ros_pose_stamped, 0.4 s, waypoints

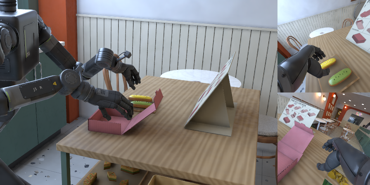R 447 -278 990, 34 32 -88, 94 -10 32, 60, tips 15 9 124, 21 84 125, 4 84 125, -13 85 122, -27 87 109. L 511 163 968, 48 1 -88, -34 -92 -20, 45, tips 15 -17 124, 21 -77 125, 4 -77 125, -13 -77 121, -27 -79 109. Base. Camera 484 -1374 1443, 3 95 -32, 100 -2 4
right_pose: {position: {x: 0.4469, y: -0.2778, z: 0.9898}, orientation: {x: 0.701, y: 0.671, z: 0.240, w: 0.001}}
right_gripper: {position: 0.0597}
right_thumb: {thumb_x: 0.0151, thumb_y: 0.0093, thumb_z: 0.1240}
right_index: {index_x: 0.0210, index_y: 0.0839, index_z: 0.1254}
right_middle: {middle_x: 0.0038, middle_y: 0.0841, middle_z: 0.1252}
right_ring: {ring_x: -0.0127, ring_y: 0.0851, ring_z: 0.1218}
right_little: {little_x: -0.0275, little_y: 0.0870, little_z: 0.1095}
left_pose: {position: {x: 0.5106, y: 0.1633, z: 0.9678}, orientation: {x: -0.950, y: 0.195, z: -0.239, w: 0.056}}
left_gripper: {position: 0.0451}
left_thumb: {thumb_x: 0.0148, thumb_y: -0.0169, thumb_z: 0.1242}
left_index: {index_x: 0.0206, index_y: -0.0770, index_z: 0.1252}
left_middle: {middle_x: 0.0037, middle_y: -0.0771, middle_z: 0.1251}
left_ring: {ring_x: -0.0130, ring_y: -0.0773, ring_z: 0.1214}
left_little: {little_x: -0.0274, little_y: -0.0792, little_z: 0.1093}
base: {forward: 0.0000, left: 0.0000, turn_left: 0.000}

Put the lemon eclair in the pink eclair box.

right_pose: {position: {x: 0.4470, y: -0.2774, z: 0.9894}, orientation: {x: 0.701, y: 0.671, z: 0.240, w: 0.001}}
right_gripper: {position: 0.0601}
right_thumb: {thumb_x: 0.0150, thumb_y: 0.0095, thumb_z: 0.1240}
right_index: {index_x: 0.0210, index_y: 0.0841, index_z: 0.1254}
right_middle: {middle_x: 0.0038, middle_y: 0.0842, middle_z: 0.1252}
right_ring: {ring_x: -0.0127, ring_y: 0.0853, ring_z: 0.1218}
right_little: {little_x: -0.0275, little_y: 0.0871, little_z: 0.1094}
left_pose: {position: {x: 0.5371, y: 0.1981, z: 0.9641}, orientation: {x: -0.963, y: 0.073, z: -0.249, w: 0.070}}
left_gripper: {position: 0.0450}
left_thumb: {thumb_x: 0.0149, thumb_y: -0.0170, thumb_z: 0.1242}
left_index: {index_x: 0.0206, index_y: -0.0768, index_z: 0.1252}
left_middle: {middle_x: 0.0037, middle_y: -0.0774, middle_z: 0.1249}
left_ring: {ring_x: -0.0130, ring_y: -0.0767, ring_z: 0.1211}
left_little: {little_x: -0.0282, little_y: -0.0787, little_z: 0.1093}
base: {forward: -0.0001, left: 0.0000, turn_left: 0.000}
